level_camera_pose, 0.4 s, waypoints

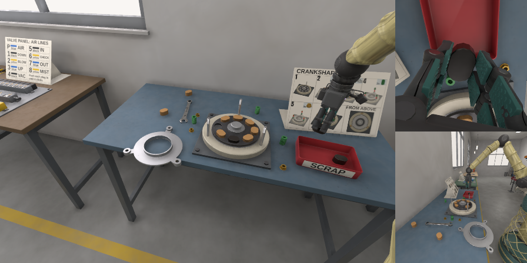R 475 439 599, 0 100 0, -68 0 -73, 32. Base. Camera 608, 0 62 78, 100 0 0
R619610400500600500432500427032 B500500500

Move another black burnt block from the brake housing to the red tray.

R632630395501600500456500410000
